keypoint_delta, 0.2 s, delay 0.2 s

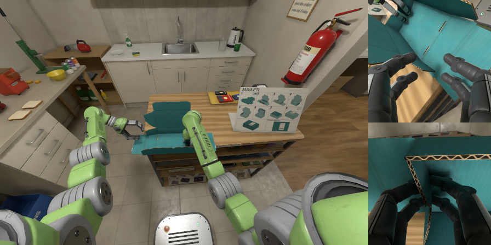R 39 667 439, 0 98 18, -100 1 -4, 0, tips 19 -8 145, 18 6 145, -18 6 145, -18 -8 147. L -277 614 465, 80 60 -3, -51 66 -55, 41, tips 18 29 146, 18 -28 147, -18 -28 147, -18 28 146. Base. Head -6 48. Camera 1547, 0 74 67, 100 0 0

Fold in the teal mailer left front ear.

R499521498497501501497500501t500510497i500488495m500489495r500513494 L516484504460527492484532465t500500499i500500500m500500500r500500500 B500500500 E499500
